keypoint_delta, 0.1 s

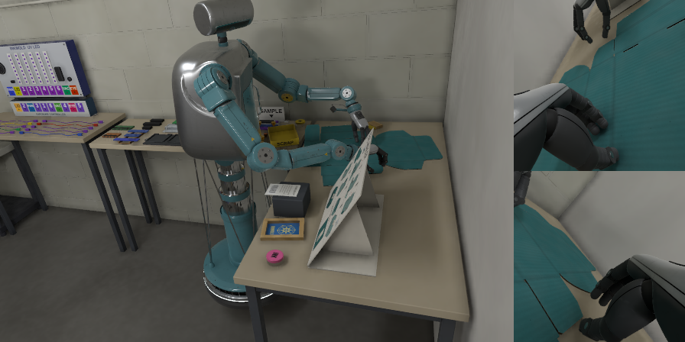R 378 775 1375, 43 89 13, 85 -45 26, 30, tips 15 24 125, 21 69 126, 4 70 125. L 377 793 1652, 0 100 0, -41 0 91, 30, tips 14 -25 125, 21 -69 126, 4 -70 125. Base. Camera 811, -6 47 88, 99 12 0

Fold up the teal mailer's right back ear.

R501506503501500499501500498t500500500m500500500 L498509505503500491499498499t500500499i500499500 B500500500
